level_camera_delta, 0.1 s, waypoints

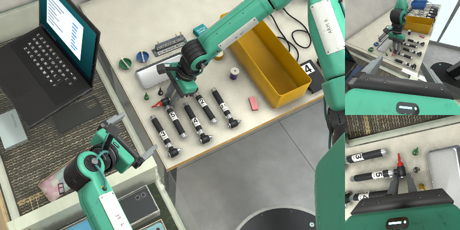R 2 1119 677, -35 92 -17, -44 0 90, 23. L -88 920 451, 49 52 71, 72 22 -66, 110. Camera 1137, 1 88 48, 100 -1 0

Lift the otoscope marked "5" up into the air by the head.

R500479499499500501477 L499506514499503507475
